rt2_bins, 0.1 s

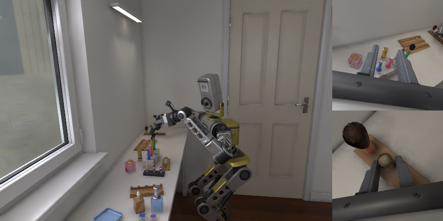R 476 -532 31, 43 -51 -74, -77 -64 0, 29. L 470 247 334, 59 -72 -36, -77 -64 0, 32. Base. Camera 583 1533 678, -12 -97 -21, -99 13 -3

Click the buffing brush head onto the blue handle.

0 128 128 128 128 128 128 255 128 128 128 128 128 128 180 128 128 128
